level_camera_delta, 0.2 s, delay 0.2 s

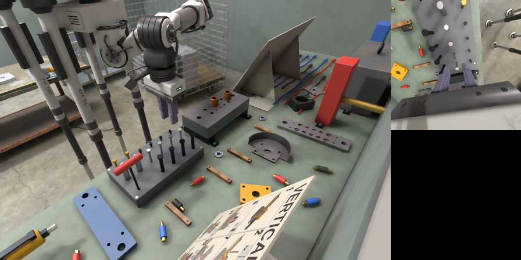R -91 347 504, 0 100 1, -73 0 69, 29. Base. Camera 1343, -3 62 78, 100 5 0

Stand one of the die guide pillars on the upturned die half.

R430500425500500501500
